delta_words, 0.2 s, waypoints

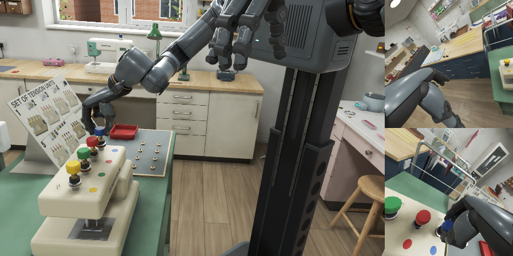R -243 349 755, 0 100 0, -97 0 26, 23, tips 17 25 123, 25 65 125, 6 64 125, -13 40 66. L 83 57 392, 0 100 0, 78 0 62, 96, tips 17 13 122, 29 -106 123, 6 -107 125, -18 -107 121. Camera 597, 2 40 92, 100 -6 0

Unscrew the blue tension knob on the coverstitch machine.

R right 1 up 2 ccw 27 close 16t501513497i500496499m500493497r500500497 L up 1 away 2 tipaway 0
